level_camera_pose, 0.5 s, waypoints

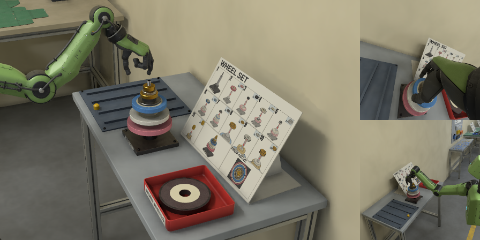R -125 708 1527, 1 100 6, 100 -1 -1, 34, tips 15 13 124, 15 80 125, 6 43 74, -10 40 66. Base. Camera 930, 1 50 86, 100 -2 0
R469677632501600506600499499034t500500500i500500500m500500500r500500500 B500500500

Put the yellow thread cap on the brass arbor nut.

R439701659500600499590500544034m499500500
